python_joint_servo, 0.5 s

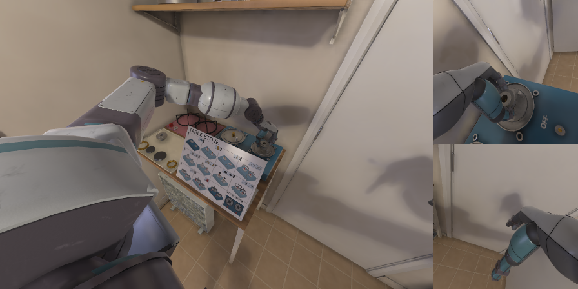R joints 87 64 -82 115 -126 68 -123, 672 -287 245, 0 0 -100, 100 0 0, 119, tips 21 -14 152, 30 130 154, 6 130 155. L joints 97 58 -108 93 83 -35 9, 739 307 130, -1 0 -100, -86 50 1, 50, tips 22 -22 153, 30 -92 154, 6 -92 155. Torso joints 561. Base. Head 45 42. Camera 97 59 688, 53 53 -67, 71 -71 0
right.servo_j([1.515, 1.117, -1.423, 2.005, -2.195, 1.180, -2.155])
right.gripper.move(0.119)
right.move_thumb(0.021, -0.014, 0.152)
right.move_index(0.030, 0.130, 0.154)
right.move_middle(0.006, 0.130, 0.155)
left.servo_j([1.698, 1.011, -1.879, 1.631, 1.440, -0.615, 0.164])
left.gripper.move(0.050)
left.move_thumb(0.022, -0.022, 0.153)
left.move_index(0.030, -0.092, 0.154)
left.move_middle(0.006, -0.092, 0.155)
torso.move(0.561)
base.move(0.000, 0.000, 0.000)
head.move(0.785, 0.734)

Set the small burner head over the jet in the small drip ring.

right.servo_j([1.513, 1.117, -1.425, 2.004, -2.195, 1.179, -2.155])
left.servo_j([1.696, 1.003, -1.900, 1.622, 1.440, -0.597, 0.166])
left.gripper.move(0.035)
left.move_thumb(0.023, -0.036, 0.151)
left.move_index(0.030, -0.083, 0.153)
left.move_middle(0.006, -0.087, 0.154)
